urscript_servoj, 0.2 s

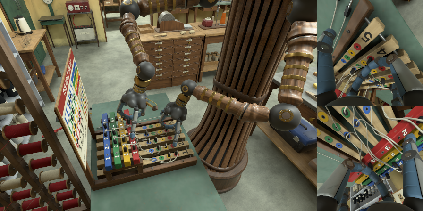R joints 34 85 -114 100 57 -72 104, 738 -159 197, 34 -16 -93, 83 -41 37, 0, tips 0 -9 162, 128 0 172, 0 8 162, -126 0 172. L joints 36 46 -107 110 26 -79 55, 554 -57 79, 33 -17 -93, -83 41 -37, 0, tips 0 9 162, 127 0 171, 1 -8 162, -128 0 171. Torso joints 501. Base. Camera 1078 470 853, -51 -58 -63, -75 66 -1
servoj([0.5863, 1.4830, -1.9837, 1.7530, 0.9934, -1.2503, 1.8212]) # right
rq_move(255) # right
set_thumb([0.000, -0.009, 0.162]) # right
set_index([0.128, 0.000, 0.172]) # right
set_middle([0.000, 0.008, 0.162]) # right
set_ring([-0.126, 0.000, 0.172]) # right
servoj([0.6285, 0.8031, -1.8740, 1.9141, 0.4468, -1.3729, 0.9634]) # left
rq_move(255) # left
set_thumb([0.000, 0.009, 0.162]) # left
set_index([0.127, 0.000, 0.171]) # left
set_middle([0.001, -0.008, 0.162]) # left
set_ring([-0.128, 0.000, 0.171]) # left
set_torso([0.501])
set_base([0.000, 0.000, 0.0000])

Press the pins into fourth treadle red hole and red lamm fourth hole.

servoj([0.6126, 1.5050, -1.9662, 1.8013, 1.0028, -1.2748, 1.8265]) # right
rq_move(235) # right
set_thumb([0.000, -0.019, 0.163]) # right
set_index([0.147, 0.000, 0.157]) # right
set_middle([0.000, 0.018, 0.163]) # right
set_ring([-0.144, 0.000, 0.159]) # right
servoj([0.6177, 0.8046, -1.8599, 1.9594, 0.4454, -1.4245, 0.9810]) # left
rq_move(235) # left
set_thumb([0.000, 0.019, 0.162]) # left
set_index([0.145, 0.000, 0.158]) # left
set_middle([0.000, -0.018, 0.163]) # left
set_ring([-0.144, 0.000, 0.159]) # left
set_base([0.000, 0.000, 0.0001])
